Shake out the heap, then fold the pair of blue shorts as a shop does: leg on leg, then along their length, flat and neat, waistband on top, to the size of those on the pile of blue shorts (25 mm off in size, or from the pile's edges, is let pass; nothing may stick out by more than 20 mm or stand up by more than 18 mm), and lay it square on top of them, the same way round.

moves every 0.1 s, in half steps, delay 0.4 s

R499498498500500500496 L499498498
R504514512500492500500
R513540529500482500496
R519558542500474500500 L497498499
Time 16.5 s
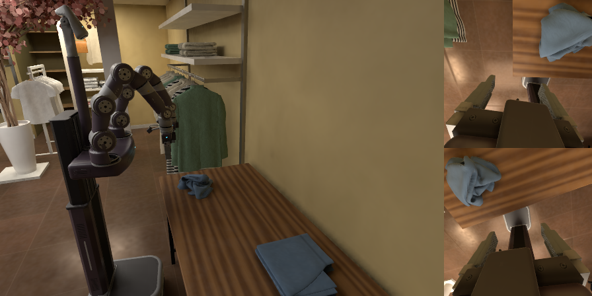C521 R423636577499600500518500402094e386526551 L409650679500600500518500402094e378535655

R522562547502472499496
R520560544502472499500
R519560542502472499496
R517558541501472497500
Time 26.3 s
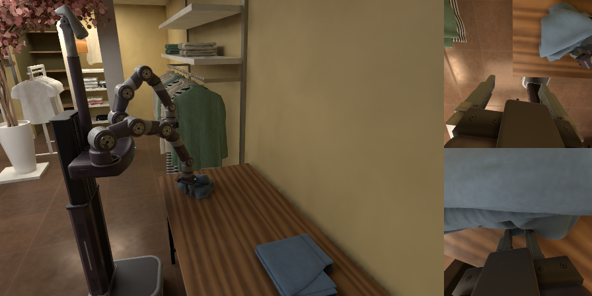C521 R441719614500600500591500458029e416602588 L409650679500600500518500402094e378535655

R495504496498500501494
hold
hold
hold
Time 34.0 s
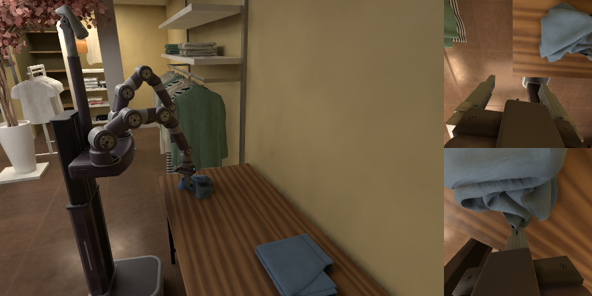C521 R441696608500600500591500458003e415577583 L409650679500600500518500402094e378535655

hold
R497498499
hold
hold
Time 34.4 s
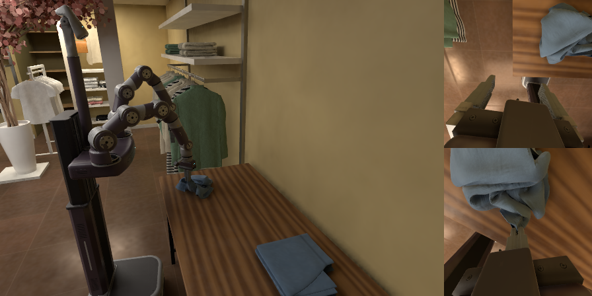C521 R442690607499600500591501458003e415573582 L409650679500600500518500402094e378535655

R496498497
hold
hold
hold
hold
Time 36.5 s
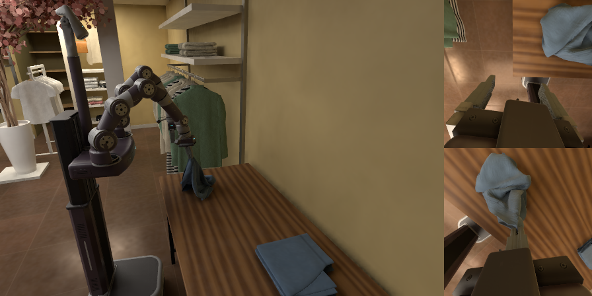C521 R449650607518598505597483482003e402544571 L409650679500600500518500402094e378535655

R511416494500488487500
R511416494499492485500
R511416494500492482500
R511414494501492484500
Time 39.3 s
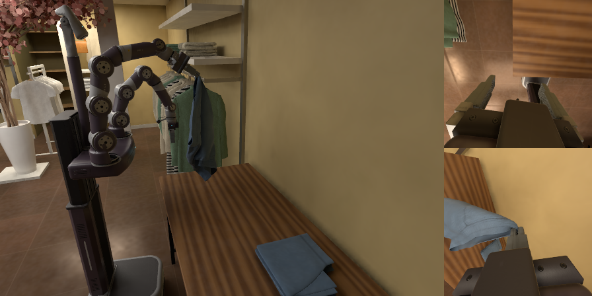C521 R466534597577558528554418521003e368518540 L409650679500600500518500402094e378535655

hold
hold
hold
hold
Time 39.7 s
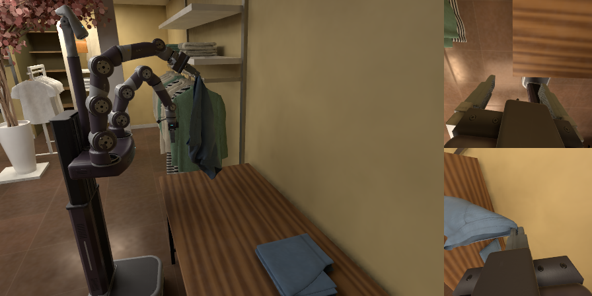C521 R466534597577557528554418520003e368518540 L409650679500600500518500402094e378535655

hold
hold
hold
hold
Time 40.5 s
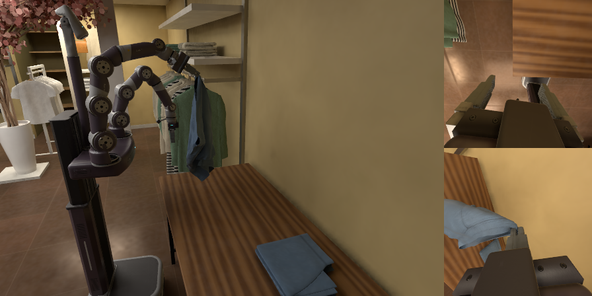C521 R466534597577557528554418520003e368518540 L409650679500600500518500402094e378535655

hold
hold
hold
hold
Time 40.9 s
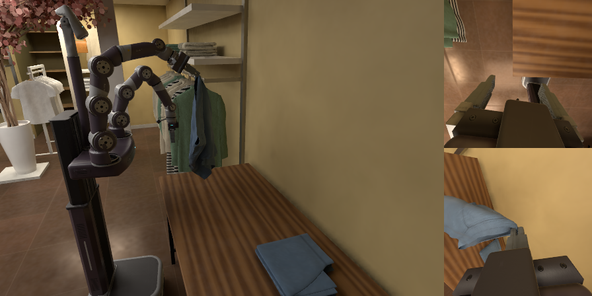C521 R466534597577557528554418520003e368518540 L409650679500600500518500402094e378535655

hold
hold
hold
hold
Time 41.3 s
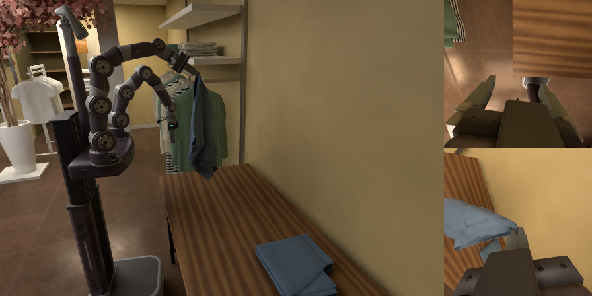C521 R466534597577557528554418520003e368518540 L409650679500600500518500402094e378535655

hold
hold
hold
hold
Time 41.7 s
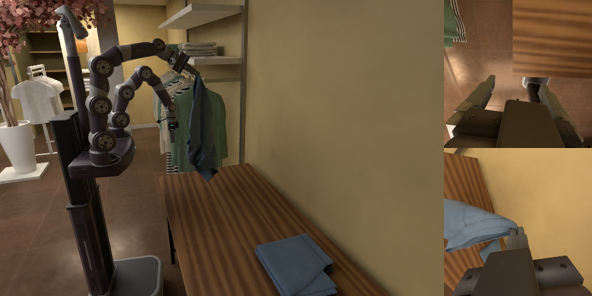C521 R466534597577557528554418520003e368518540 L409650679500600500518500402094e378535655

hold
hold
hold
hold
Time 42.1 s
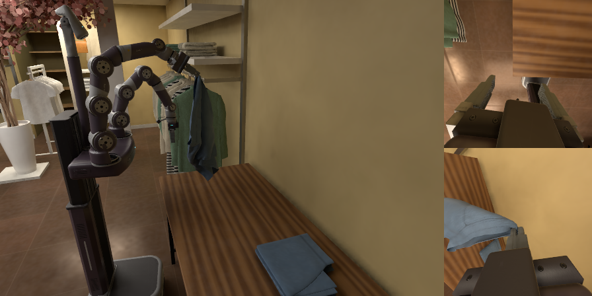C521 R466534597577557528554418520003e368518540 L409650679500600500518500402094e378535655

hold
hold
hold
hold
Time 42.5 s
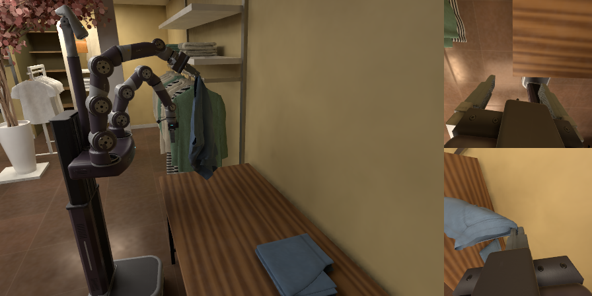C521 R466534597577557528554418520003e368518540 L409650679500600500518500402094e378535655

hold
hold
hold
hold
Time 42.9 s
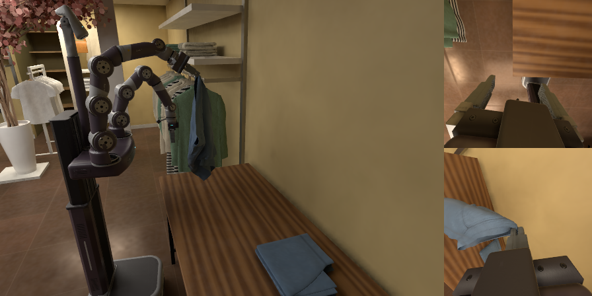C521 R466534597577557528554418520003e368518540 L409650679500600500518500402094e378535655

hold
hold
hold
hold
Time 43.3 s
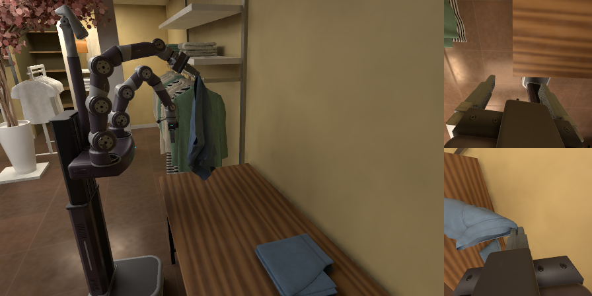C521 R466534597577557528554418520003e368518540 L409650679500600500518500402094e378535655

hold
hold
hold
hold
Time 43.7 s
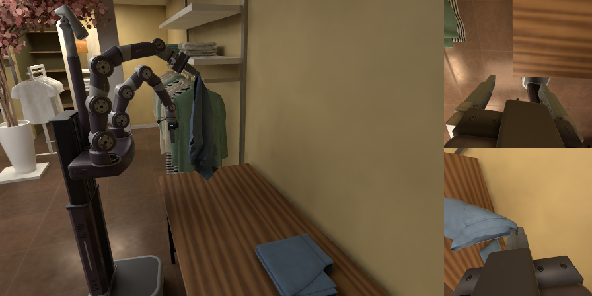C521 R466534597577557528554418520003e368518540 L409650679500600500518500402094e378535655

hold
hold
hold
hold
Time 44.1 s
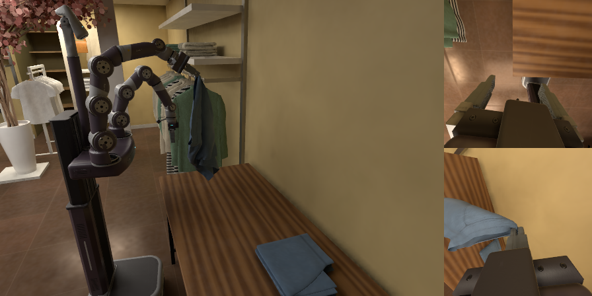C521 R466534597577557528554418520003e368518540 L409650679500600500518500402094e378535655

hold
hold
hold
hold
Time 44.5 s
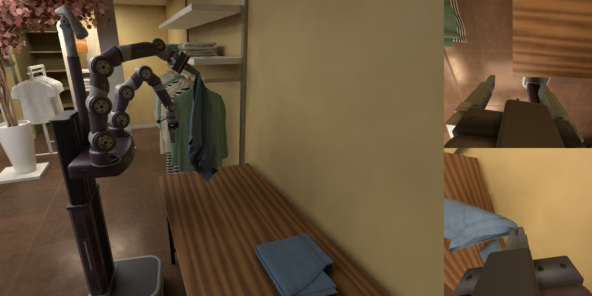C521 R466534597577557528554418520003e368518540 L409650679500600500518500402094e378535655

hold
hold
hold
hold
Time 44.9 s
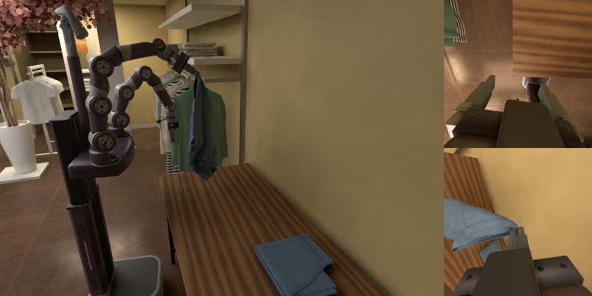C521 R466534597577557528554418520003e368518540 L409650679500600500518500402094e378535655

hold
hold
hold
hold
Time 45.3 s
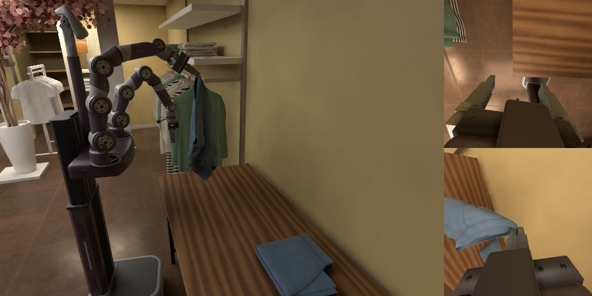C521 R466534597577557528554418520003e368518540 L409650679500600500518500402094e378535655

hold
hold
hold
hold
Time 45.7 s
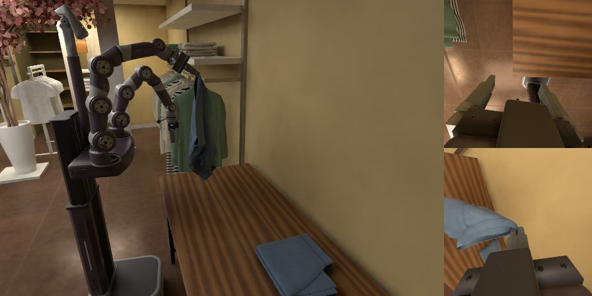C521 R466534597577557528554418520003e368518540 L409650679500600500518500402094e378535655

hold
hold
hold
hold
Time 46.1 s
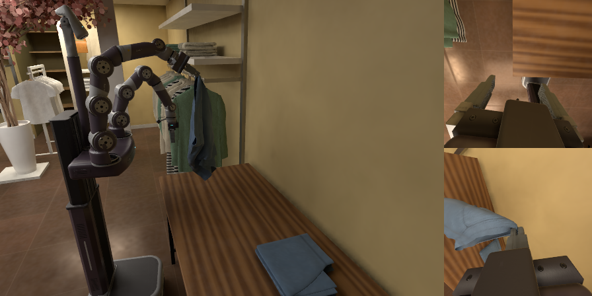C521 R466534597577557528554418520003e368518540 L409650679500600500518500402094e378535655

hold
hold
hold
hold
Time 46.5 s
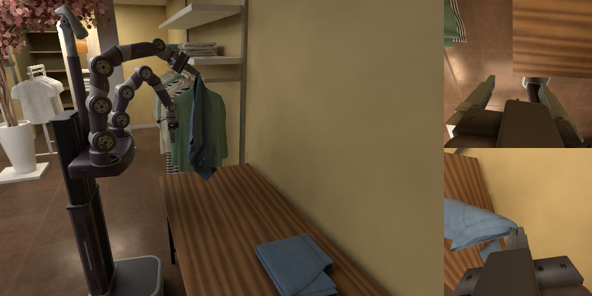C521 R466534597577557528554418520003e368518540 L409650679500600500518500402094e378535655

hold
hold
hold
hold
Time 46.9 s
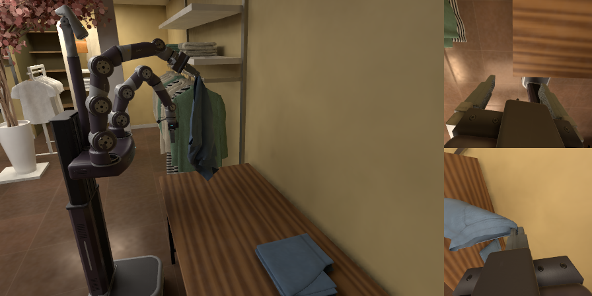C521 R466534597577557528554418520003e368518540 L409650679500600500518500402094e378535655

hold
hold
hold
hold
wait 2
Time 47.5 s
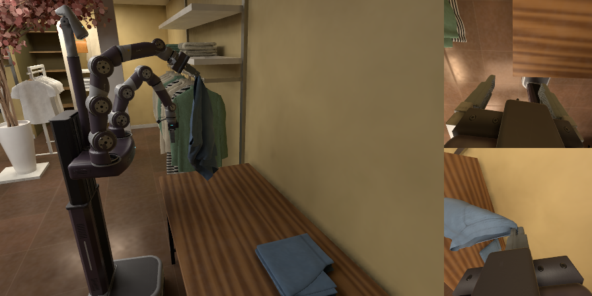C521 R466534597577557528554418520003e368518540 L409650679500600500518500402094e378535655

hold
hold
hold
hold
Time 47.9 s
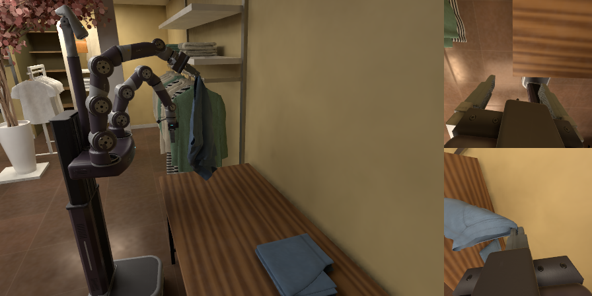C521 R466534597577557528554418520003e368518540 L409650679500600500518500402094e378535655

hold
hold
hold
hold
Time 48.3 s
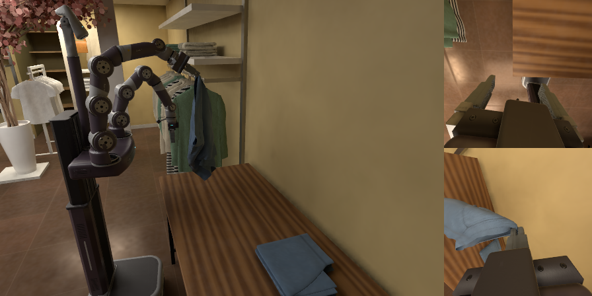C521 R466534597577557528554418520003e368518540 L409650679500600500518500402094e378535655

hold
hold
hold
hold
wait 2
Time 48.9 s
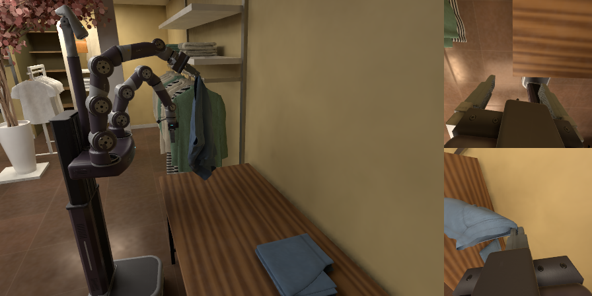C521 R466534597577557528554418520003e368518540 L409650679500600500518500402094e378535655

hold
hold
hold
hold
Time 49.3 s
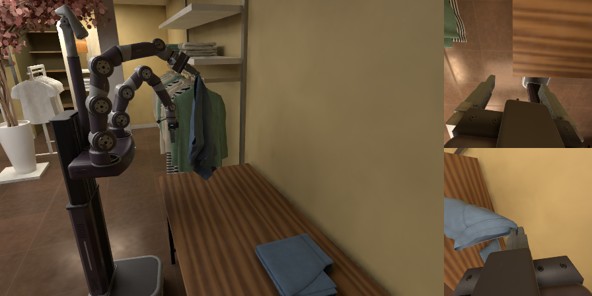C521 R466534597577557528554418520003e368518540 L409650679500600500518500402094e378535655

hold
hold
hold
hold
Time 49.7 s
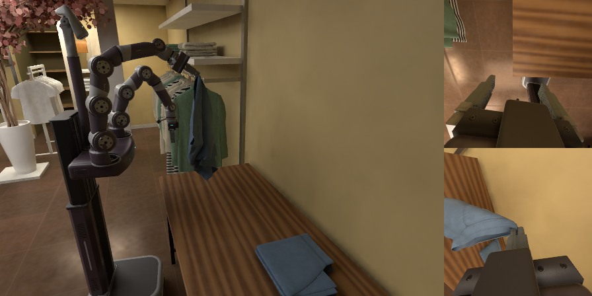C521 R466534597577557528554418520003e368518540 L409650679500600500518500402094e378535655

hold
R499498498502500499500 L498496496501500497497
R507498496509506500500 L502484487503502492500
R517498493513512500500 L507472478502504486497
R521496493518516500500 L510466472501504481500
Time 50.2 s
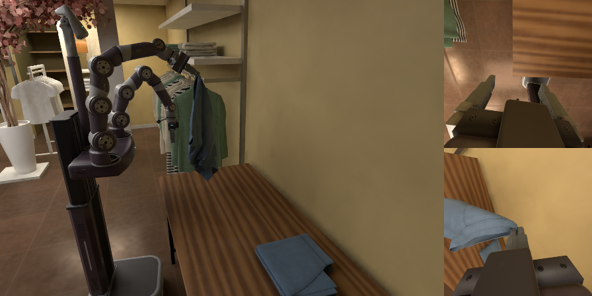C521 R466534597577557528554418520003e368518540 L409650679500600500518500402094e378535655

R521498493518516500500 L511466469502504478497
R521498493518516500500 L511468469503504480500
R521498493518516500500 L511468469501506481497
R522498495518516500500 L511468469501506479500
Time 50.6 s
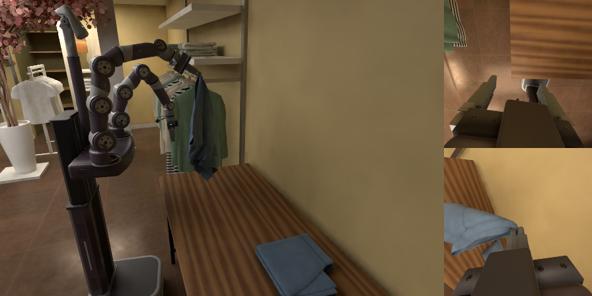C521 R469534597578556527555417512003e369518541 L410646677507600501516500401088e376533652

R522498495518516500500 L511468469501504479497
R521498493518516500500 L513468468501504481500
R520498494517516498500 L511468465501504481497
R520498494518516500500 L511468465501504479500
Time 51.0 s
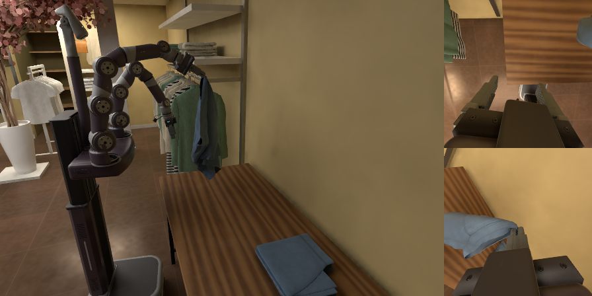C521 R474534596581554525556418495003e372519543 L413640670521598502512500401082e369528646

R520496494520516499500 L511470465501506479497e465494471
R521498493520516499500 L513470464501506481500e467494476
R522500495518516500500e510506506 L513472464501504481497e466500473
R522498495518516500500 L513472464501504479500e464502474
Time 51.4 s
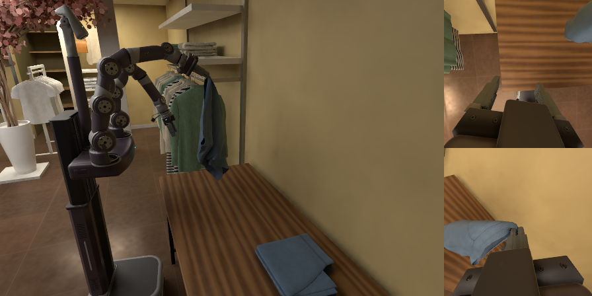C521 R479535596583551522555419478003e375520545 L416634664535594503510500400076e361526639

R520498494518516500500 L515472463501506479497e472496481
R520500494517516498500 L514474461501508479500e481494485
R522498495518516495500 L513474460499510480496e485492488
R522498495518514495500 L513474460497510481500e486492489
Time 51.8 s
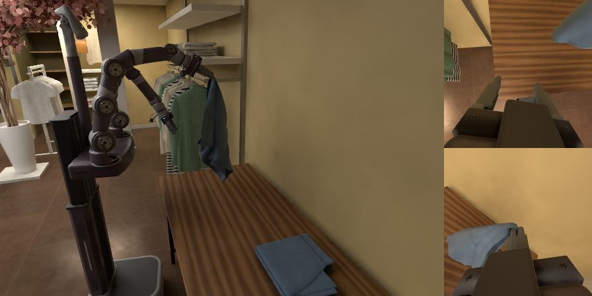C521 R485535595585549518552424461003e379521546 L419628657548588503506500400070e353525633

R521498496519514497500 L515474459497510481497e490492494
R522498495519514497500 L515474459496510479500
R522498495518514495500 L514476457498510479497
R522500495518514495500 L515476456499510480500
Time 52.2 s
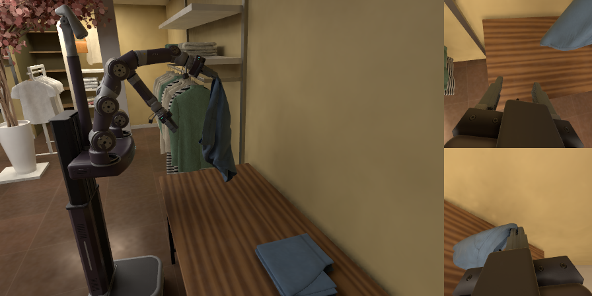C521 R490535594588546514546429446003e382522549 L422623649560580500500499400063e348524630

R520500494518514495500 L514476454497510481497
R520498494519514497500 L514476454497510481500
R521498496519512497500 L514478452497510481497
R522498495518514495500 L515478451499512480500
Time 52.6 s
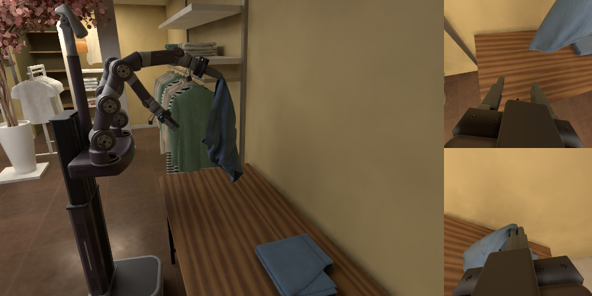C521 R496536594590543510538437432003e387523551 L426618639572569493492498400057e346522628

R522500495518514495500 L514478450499512480497
R521500496518514495500 L514478450496510479500
R520498494518514495500 L514478450496510479497
R520498494518514495500 L513480451497510481500
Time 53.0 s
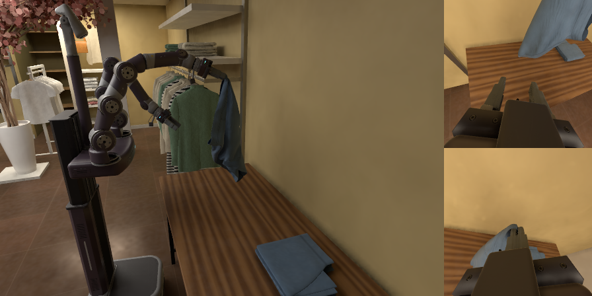C521 R500536593591541508531445422003e389525552 L429614631579560488486498401051e345522627

R520498494518512495500 L511482452498510483500
R512498496510508497500 L506488468498506488500
L502494486
R496494500502500499500
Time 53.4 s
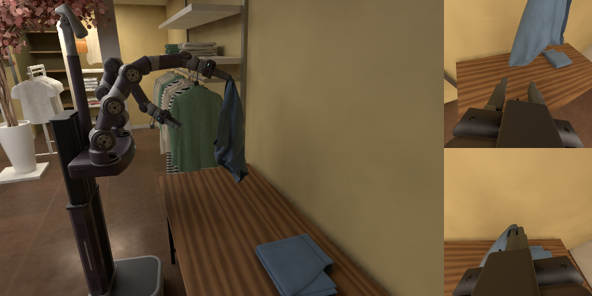C521 R506537592592538503521455413003e394528555 L433609620586548481479499402045e347522627

R495494498 L496498500500502500500
hold
hold
hold
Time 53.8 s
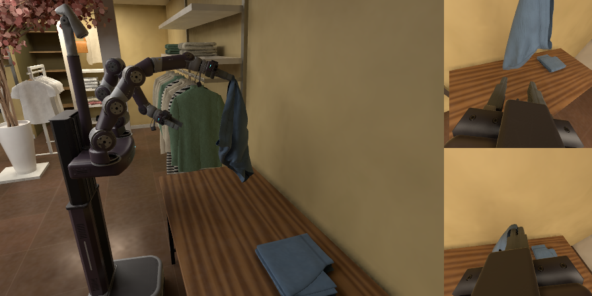C521 R508538592593537500516460410003e397530556 L435607615588542478475500403045e349523627

hold
L496498497
hold
hold
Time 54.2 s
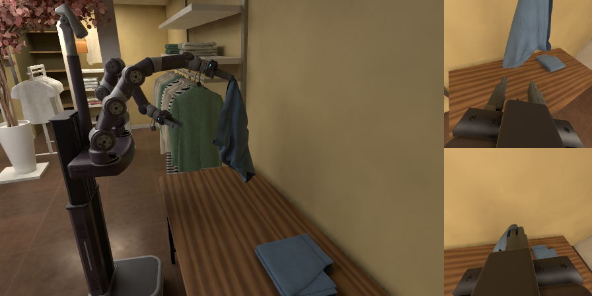C521 R508537592593537501517461410003e396530556 L435607615588542477475500403045e349523627

hold
hold
hold
hold
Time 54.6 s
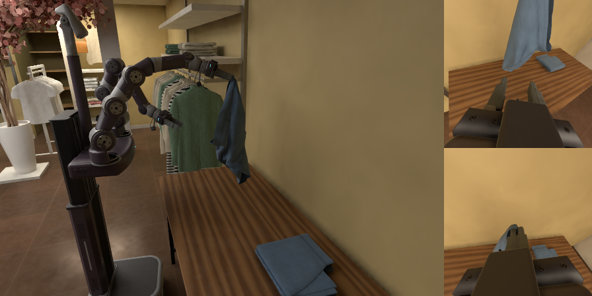C521 R508537592593537501517461410003e396529556 L435607615588542477475500403045e349523627

hold
hold
hold
hold
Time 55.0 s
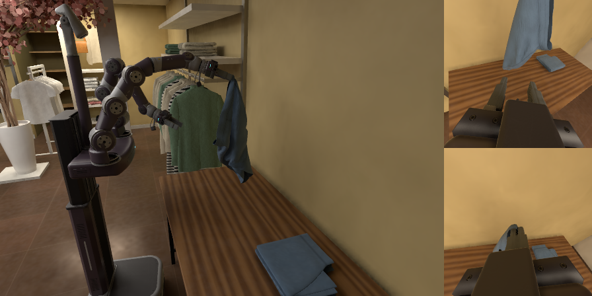C521 R508537592593537501517461410003e396529556 L435607615588542477475500403045e349523627

hold
hold
hold
hold
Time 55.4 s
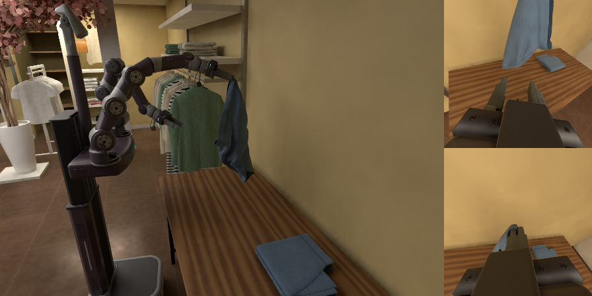C521 R508537592593537501517461410003e396529556 L435607615588542477475500403045e349523627

hold
hold
hold
hold
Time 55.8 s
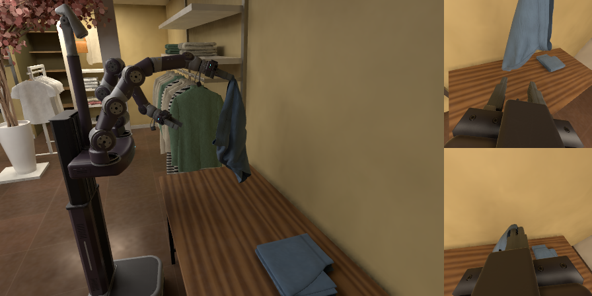C521 R508537592593537501517461410003e396529556 L435607615588542477475500403045e349523627

hold
hold
hold
hold
